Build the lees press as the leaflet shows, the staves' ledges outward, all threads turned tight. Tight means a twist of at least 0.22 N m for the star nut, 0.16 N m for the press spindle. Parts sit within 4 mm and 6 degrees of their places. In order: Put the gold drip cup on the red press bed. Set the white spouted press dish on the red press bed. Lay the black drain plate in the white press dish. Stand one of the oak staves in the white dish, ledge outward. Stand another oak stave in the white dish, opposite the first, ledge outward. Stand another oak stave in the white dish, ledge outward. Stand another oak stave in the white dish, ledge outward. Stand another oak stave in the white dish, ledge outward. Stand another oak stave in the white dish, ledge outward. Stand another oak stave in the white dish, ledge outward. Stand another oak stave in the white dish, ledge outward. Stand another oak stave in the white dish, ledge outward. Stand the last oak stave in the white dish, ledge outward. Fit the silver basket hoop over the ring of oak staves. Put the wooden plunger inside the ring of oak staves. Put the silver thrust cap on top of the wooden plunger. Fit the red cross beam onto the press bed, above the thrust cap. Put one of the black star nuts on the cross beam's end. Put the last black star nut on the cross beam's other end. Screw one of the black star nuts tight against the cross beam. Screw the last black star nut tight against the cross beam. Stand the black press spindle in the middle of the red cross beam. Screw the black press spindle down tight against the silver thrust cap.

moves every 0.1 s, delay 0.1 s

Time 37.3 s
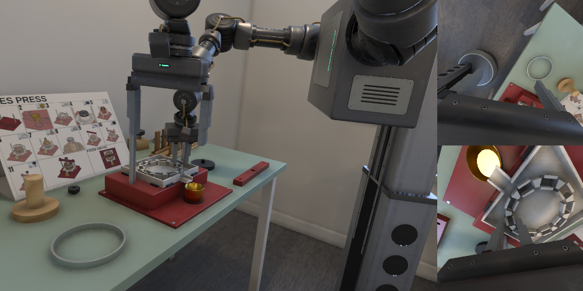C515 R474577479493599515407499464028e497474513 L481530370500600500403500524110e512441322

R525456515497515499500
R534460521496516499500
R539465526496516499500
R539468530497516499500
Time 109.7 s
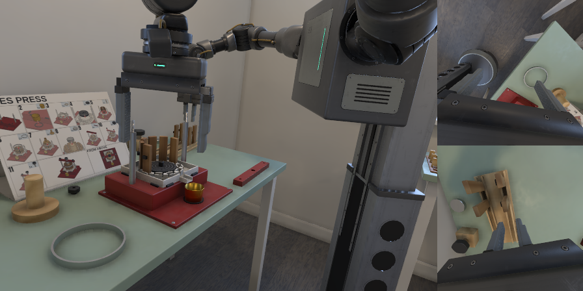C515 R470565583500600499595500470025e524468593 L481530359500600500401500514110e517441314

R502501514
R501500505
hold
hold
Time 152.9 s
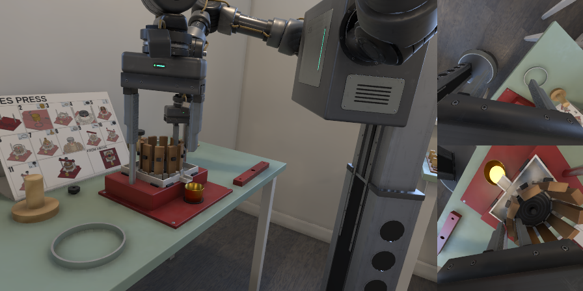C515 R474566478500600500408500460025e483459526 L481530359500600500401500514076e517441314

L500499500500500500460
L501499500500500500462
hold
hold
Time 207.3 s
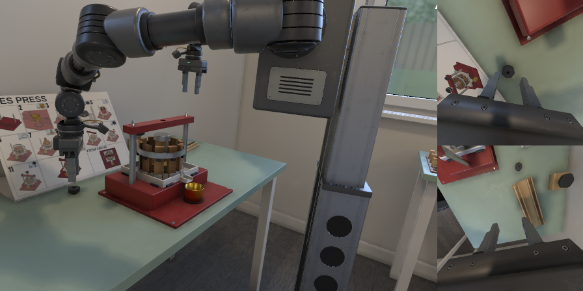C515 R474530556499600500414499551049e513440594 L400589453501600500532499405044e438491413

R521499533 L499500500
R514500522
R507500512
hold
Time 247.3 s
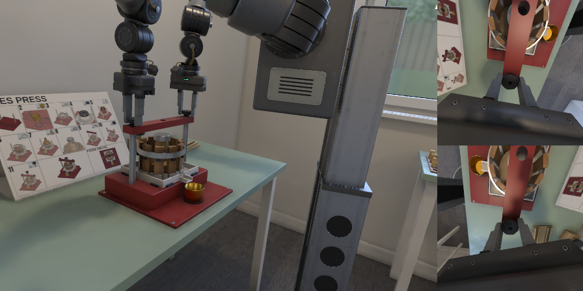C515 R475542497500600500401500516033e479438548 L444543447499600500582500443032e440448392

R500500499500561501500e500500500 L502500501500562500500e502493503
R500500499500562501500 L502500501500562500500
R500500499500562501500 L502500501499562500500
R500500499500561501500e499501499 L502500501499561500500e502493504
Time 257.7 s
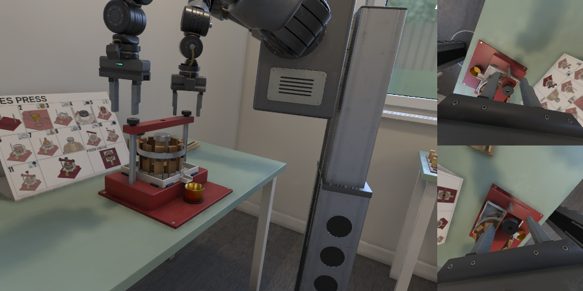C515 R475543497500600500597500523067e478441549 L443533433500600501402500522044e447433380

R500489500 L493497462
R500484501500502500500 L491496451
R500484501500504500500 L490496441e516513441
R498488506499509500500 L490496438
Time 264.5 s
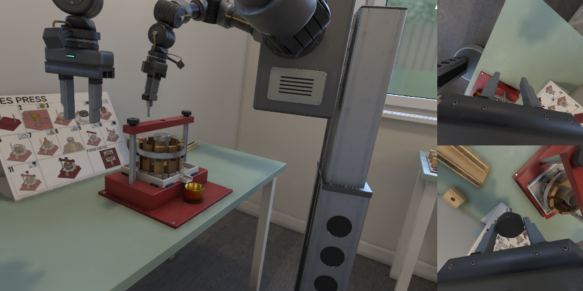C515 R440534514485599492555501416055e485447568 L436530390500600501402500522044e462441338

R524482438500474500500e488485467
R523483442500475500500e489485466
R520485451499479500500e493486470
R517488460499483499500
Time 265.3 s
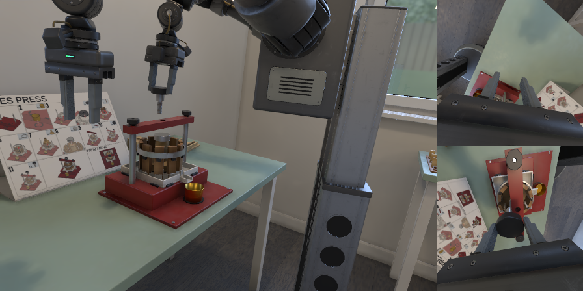C515 R457523476493599485591500459055e479436544 L436530390500600501402500522044e462441338

R507503483500489500500
R505505490500492500500
hold
hold
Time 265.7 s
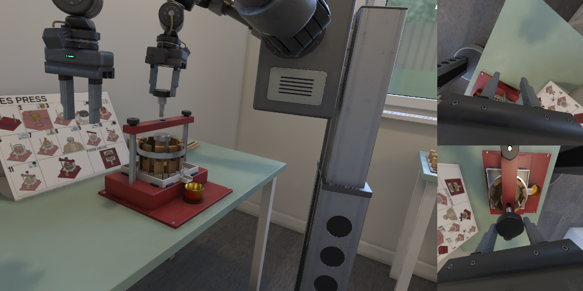C515 R459525470495599484596500472055e477437538 L436530390500600501402500522044e462441338

hold
hold
hold
R501501502
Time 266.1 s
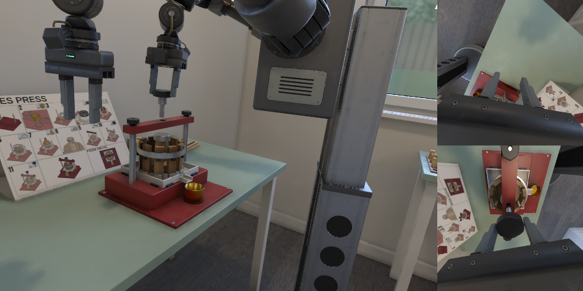C515 R459525470495598483596500472055e477437539 L436530390500600501402500522044e462441338

R502503504
R502503505
R501502504
R501503502
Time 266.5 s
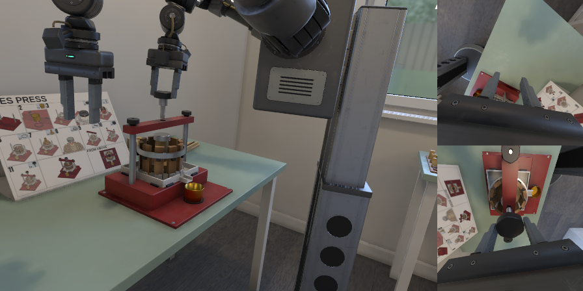C515 R460526471495598483596500472055e477438540 L436530390500600501402500522044e462441338

R501504500
R500506499
R500508500
hold
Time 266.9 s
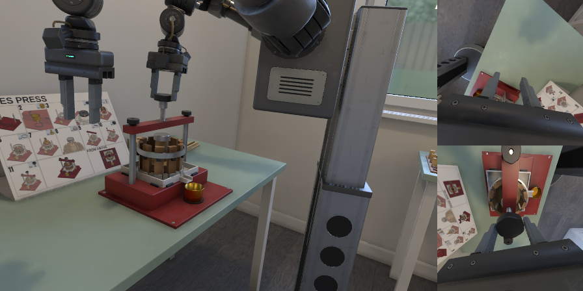C515 R460528471495598483596500472055e476439540 L436530390500600501402500522044e462441338

R501501501499500501500
R501499500
R501499500500500500500
hold
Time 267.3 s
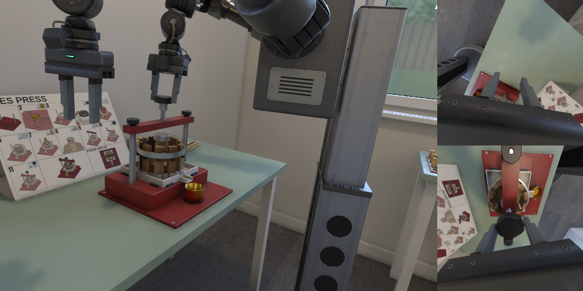C515 R460529472494598483596501472055e476441541 L436530390500600501402500522044e462441338

hold
R500504500
R500509500
R500511500
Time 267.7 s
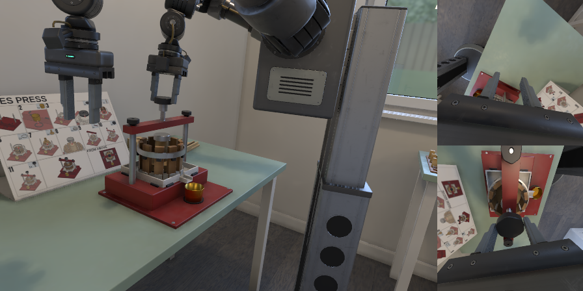C515 R460530471495598483596500472055e476441540 L436530390500600501402500522044e462441338

R500510500
R500506500
hold
hold
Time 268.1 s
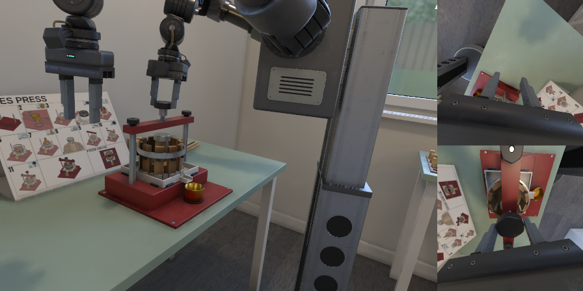C515 R460533471495598483596500472055e475444540 L437530390500600501402500522044e462441338

hold
R500503500500500500510
hold
hold
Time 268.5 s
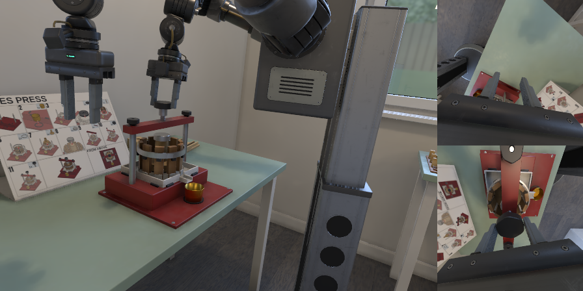C515 R460534472495598483596500472062e475444540 L437530390500600501402500522044e462441338

hold
R501499501505500499500e500491486
R501498502514500496500
R501498501516487496500
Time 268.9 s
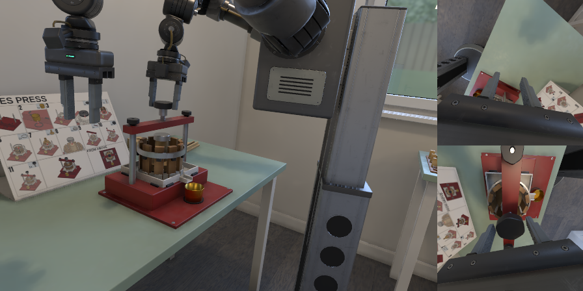C515 R460534472496599488596500472065e475443538 L436530390500600501402500522044e462441338

R500499499510465498500
R500500500503449500500e504489488
R500500502500444500500
R501500503500444500500
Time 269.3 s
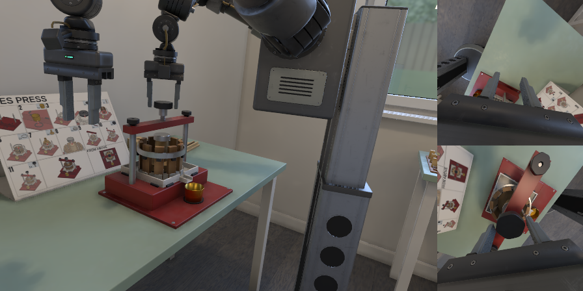C515 R460534471500600500596500526065e475438526 L436531389500600501402500522044e462441338

R501500500500444500500e504490494
R501500499500444500500
R500500499500443500500e506488494
R500500500500443500500
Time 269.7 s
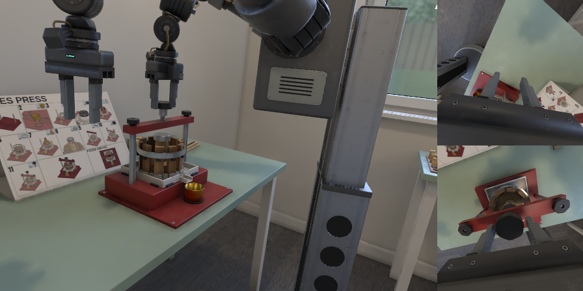C515 R460534472500600500546500589065e477434524 L436530390500600501402500522044e462441338

R500499501500444500500
R500499501500443500500
R500500500500443500500e506489492
R500500500500444500500
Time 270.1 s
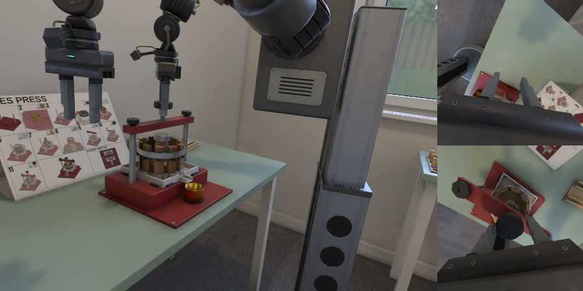C515 R460534472500600500464500593065e479429521 L437530390500600501402500522044e462441338

R500500500500444500500
R500500500500443499500e505490491
R500500501500443499500e502495496
R500499500500443500500
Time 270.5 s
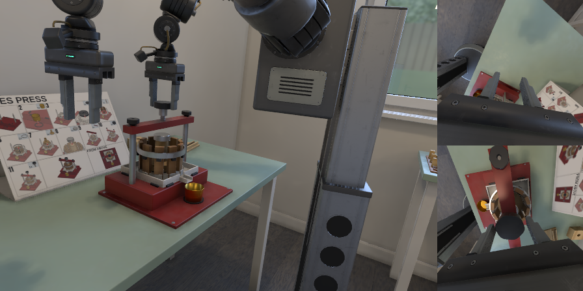C515 R460534472500600500411500546065e482425517 L436530390500600501402500522044e462441338

R501500500500444500500e501500501
R500500500500444500500e499502502
R500500500500444500500
R500500501500456500500e500499500
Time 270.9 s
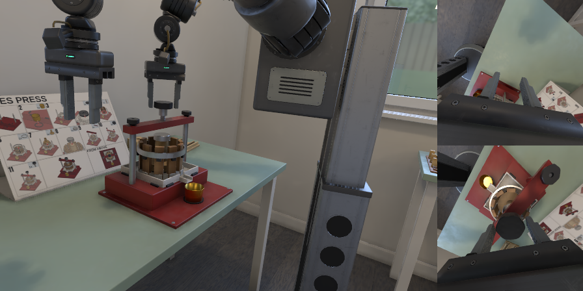C515 R460534472500600500407500464065e482425517 L437530390500600501402500522044e462441338

R501500500500478499500
hold
R500500500500500500500
hold
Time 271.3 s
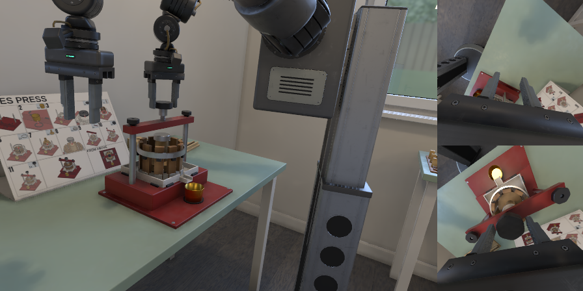C515 R460534472501600500428501430065e482425517 L436530390500600501402500522044e462441338

hold
R500500501500500500460
R500500501500500500460
R500500500500500500460
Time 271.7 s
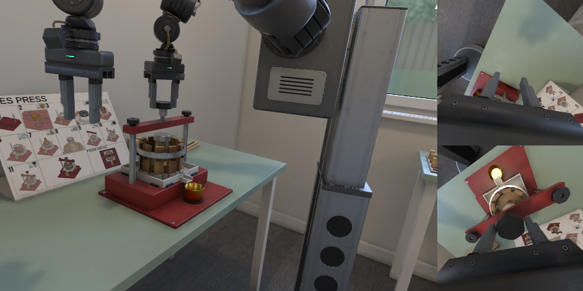C515 R460534472500600500428500430056e482425517 L437530390500600501402500522044e462441338

R501500500500500500490
R501500500500513500490
R501500500500535500490
R501500500500551500500
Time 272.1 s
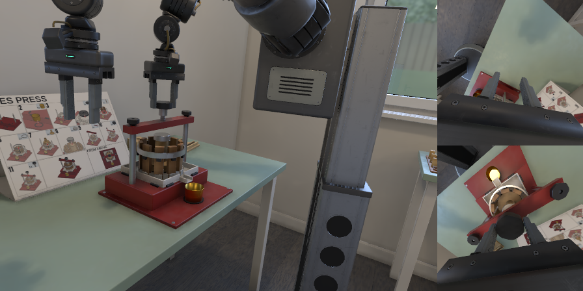C515 R460534472500600500419500441055e482425517 L436530390500600501402500522044e462441338

R501500500500556500500
R501500500500556500500
R500500500500556500500e496508507
R500500500500557500500
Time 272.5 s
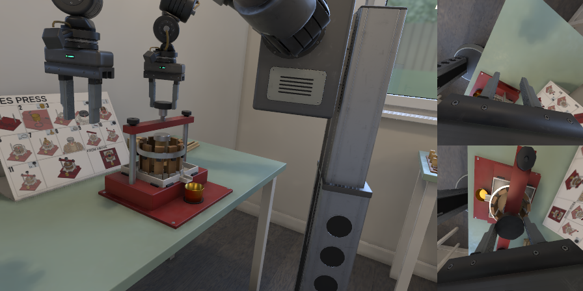C515 R460534472500600500402500518055e479430521 L436530390500600501402500522044e462441338

R500500500500558500500
R500500500500556501500
R500500500500556501500
R500500500500557501500e496508505
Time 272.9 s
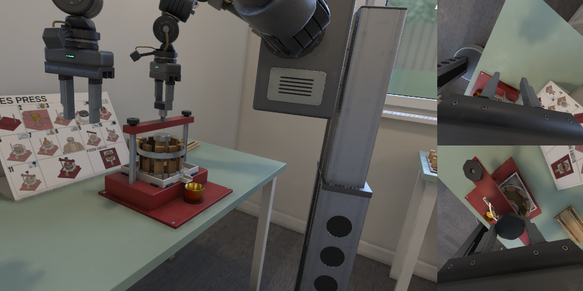C515 R460534472500600500448501585055e477434524 L436530390500600501402500522044e462441338

R500500500500557501500
R500500500500556501500
R500500500500556500500
R500500500500557500500e497508503
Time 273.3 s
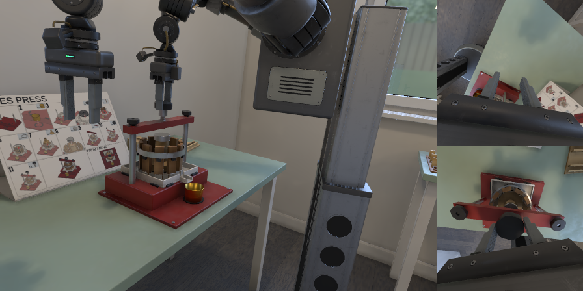C515 R460534472500600500529500596055e475438526 L436530390500600501402500522044e462441338

R500500501500557500500
R500500501500558500500
R500500501500556500500
R500500501500557500500e500500499
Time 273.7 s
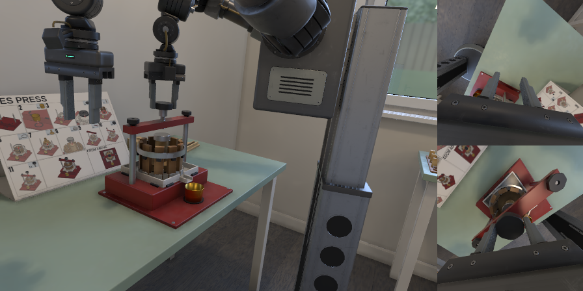C515 R460534472500600500591500542055e473443528 L436530390500600501402500522044e462441338

R500500501500556500500e502495498
R500500501500543500500
R500500501500522500500
hold
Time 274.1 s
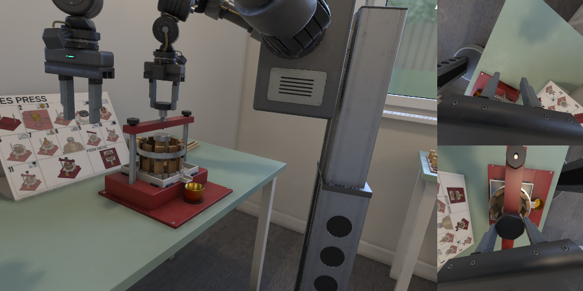C515 R460535472500600500598500478055e473443528 L437530390500600501402500522044e462441338

hold
R500500501500500500510
hold
hold
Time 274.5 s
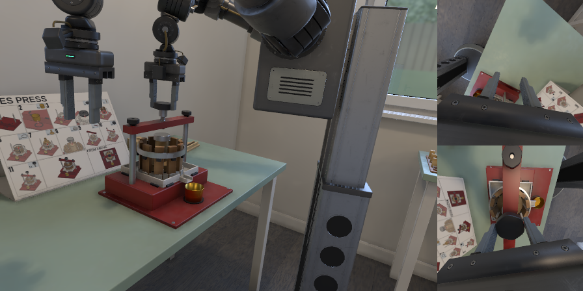C515 R460535472500600500596500472055e473444528 L436530390500600501402500522044e462441338

hold
R501500500500496500500
R501500499500477500500
R500500499500456500500
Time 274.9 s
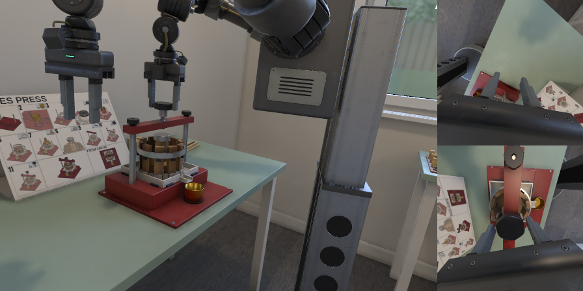C515 R460535472500600500598500478065e473444528 L436530390500600501402500522044e462441338

R500500500500445500500e504488496
R500500501500443500500
R501499500500444500500
R501499500500444500500
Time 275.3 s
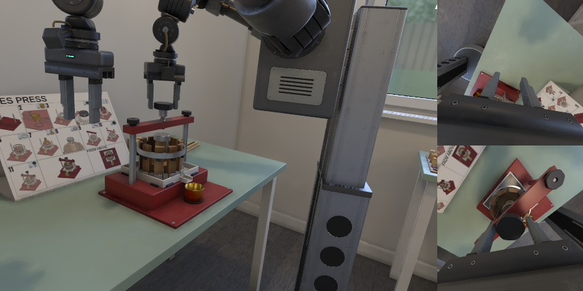C515 R460535472500600500589500545065e474440527 L436530390500600501402500522044e462441338

R500500500500443500500e505488495
R500500500500443500500
R500499500500443500500
R501500500500444500500
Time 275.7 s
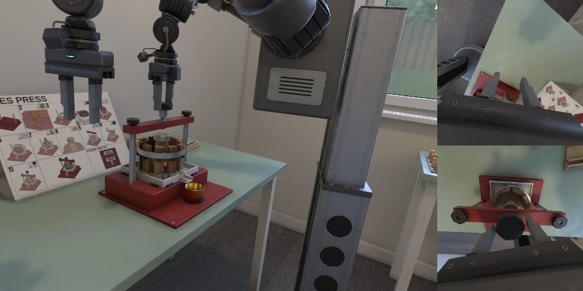C515 R460535472500600500515500599065e476435524 L436530390500600501402500522044e462441338

R500500500500444500500e505489494
R500500501500443500500
R500499500500444500500
R501500500500444500500e506489493
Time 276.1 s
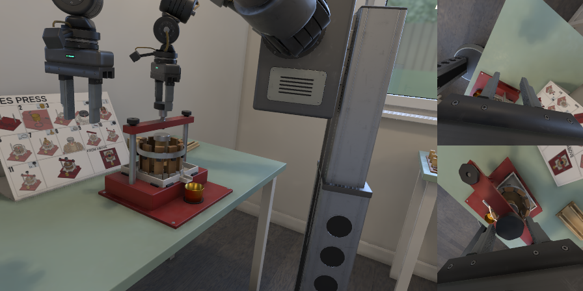C515 R460535472500600500437500578065e478431522 L436530390500600501402500522044e462441338

R500500501500444500500
R500499500500443499500
R500499500500443499500
R500500500500443500500
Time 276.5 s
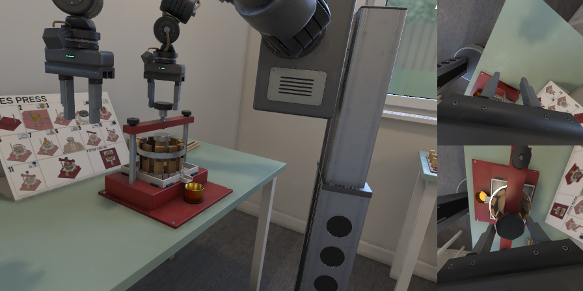C515 R460534472501600500400500505065e481427519 L437530390500600501402500522044e462441338

R500500500500444500500e501497498
R500500500500447500500
R500500501500466500500
R500500501500488500500
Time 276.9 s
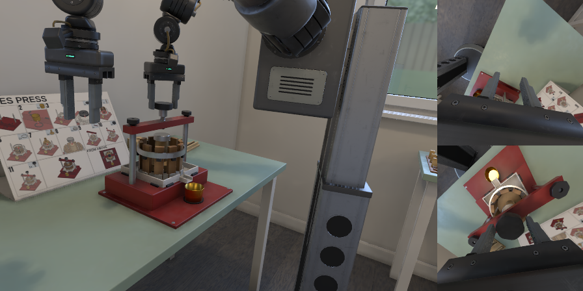C515 R460535472500600500421500438065e482425517 L436530390500600501402500522044e462441338

hold
hold
R501500500500501500460
R501500500500500500460
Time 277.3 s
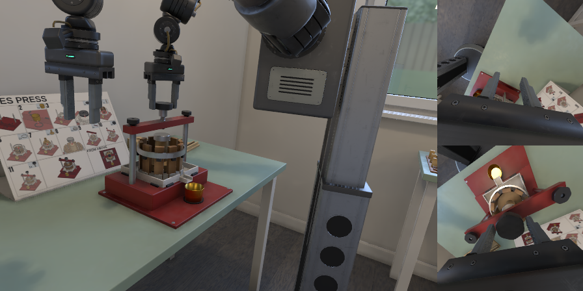C515 R460535472500600500428500430065e482425516 L436530390500600501402500522044e462441338

R500500500500500500460
R500500500500500500460
R501500501500500500490
R501500501500500500490
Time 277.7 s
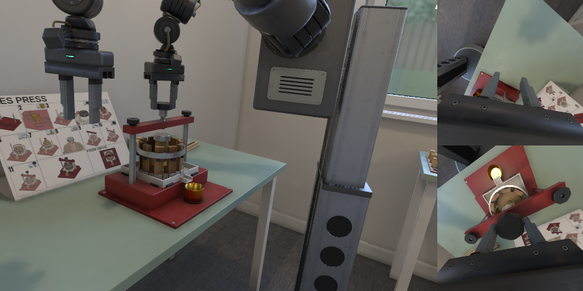C515 R460535472500600500428500430055e482425516 L436530390500600501402500522044e462441338

R501500501500504500490
R501500500500523500500
R501500500500544500500
R501500500500555500500
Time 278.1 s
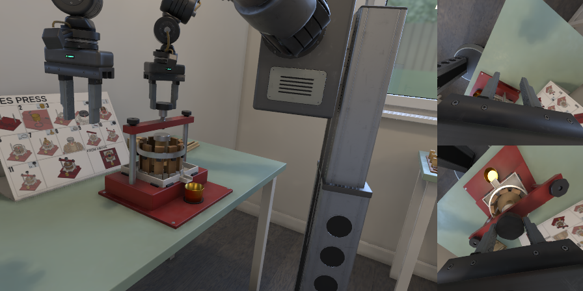C515 R460535472500600500414500448055e481425517 L436530390500600501402500522044e462441338

R500500500500558500500e495509509
R500500500499557500500
R500500500499556500500
R500500500500556500500
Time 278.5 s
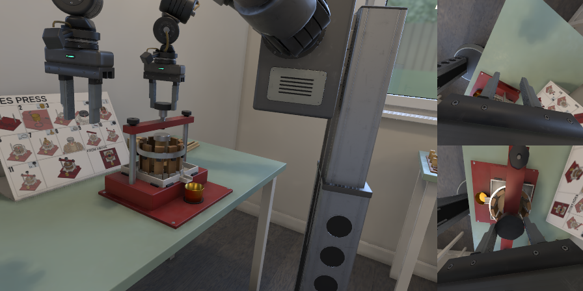C515 R460535472500600500404500530055e479430521 L436530390500600501402500522044e462441338

R500500500500556501500e496508507
R500500500500557501500
R500500500500556501500
R500500500500557501500e496509506
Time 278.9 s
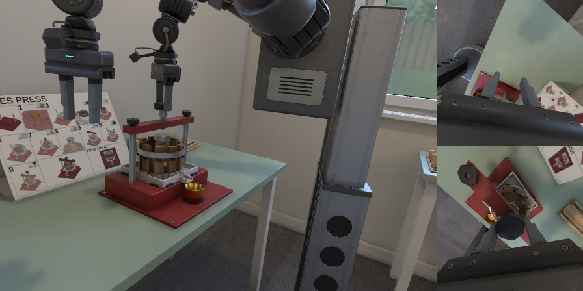C515 R460535472501600500457500591055e477434524 L436530390500600501402500522044e462441338

R500500500500557501500
R500500500500557501500
R500500500500557501500
R500500500500556500500e497508503
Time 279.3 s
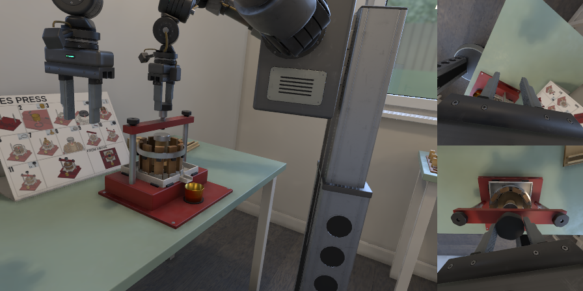C515 R460535472500600500540500592055e475439526 L436530390500600501402500522044e462441338

R500500500500556500500
R500500501500556500500
R500500501500556500500
R500500501500557500500e500500500
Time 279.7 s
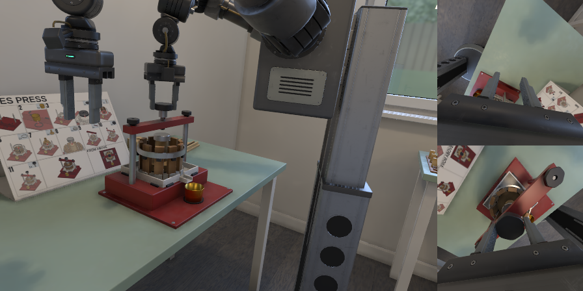C515 R460535472500600500590500543055e473443528 L436530390500600501402500522044e462441338

R500500501500553500500e502494497
R500500501500534500500
hold
hold
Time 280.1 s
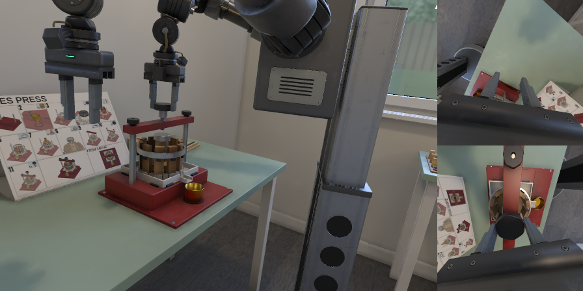C515 R460535472500600500596500473055e473443528 L437530390500600501402500522044e462441338

hold
R500500501500500500510
hold
hold
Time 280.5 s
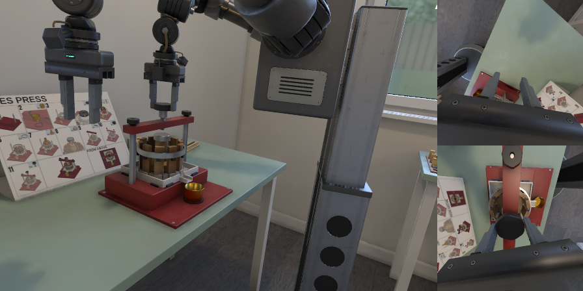C515 R460535472500600500596500472056e473443528 L437530390500600501402500522044e462441338

hold
R501500500500487500500
R501500499500465500500
R500500499500450500500
